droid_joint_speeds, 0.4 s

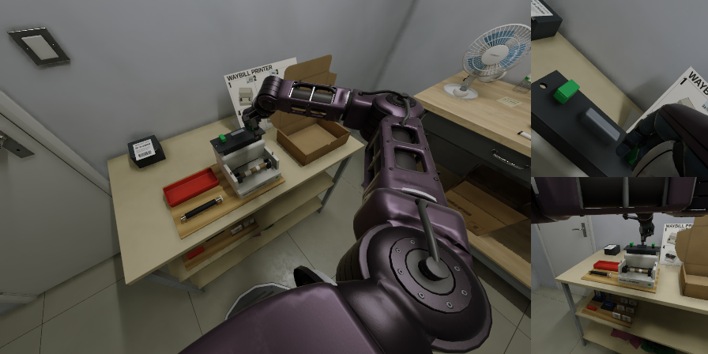R joints 87 58 -89 97 64 -59 42, 576 -253 230, 1 0 -100, 100 6 1, 28, tips 13 12 105, 13 68 105, 5 37 62, -8 34 55, -18 32 50. Torso joints 714. Camera 115 -41 628, 53 -31 -79, -50 -86 0

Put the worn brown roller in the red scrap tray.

[-0.25, 0.05, -0.22, 0.27, -0.49, 0.22, 0.48, 0.65, 0.000, 0.000, 0.000, 0.000, 0.000, 0.000, 0.000, 0.000, 0.000, 0.000, 0.000, 0.000, 0.000, 0.000, 0.000, -0.007]
